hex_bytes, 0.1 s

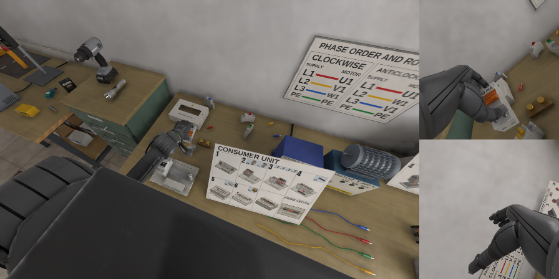R 502 25 156, -17 -8 98, 97 15 18, 81, tips 13 -10 103, 18 89 104, 3 89 105, -11 90 102, -24 88 86. L -90 573 398, 10 92 37, -32 38 -87, 26, tips 11 -12 104, 12 -63 105, 5 -38 52, -8 -36 47, -18 -35 43. Base. Head 22 58. Camera 1546, 0 85 53, 100 0 0

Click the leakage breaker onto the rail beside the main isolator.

8008008008008008000008008008008008008008008008008008008008008008007A99177D278B83D801DC5800800800800800800800800800800800800800800800800800800800800
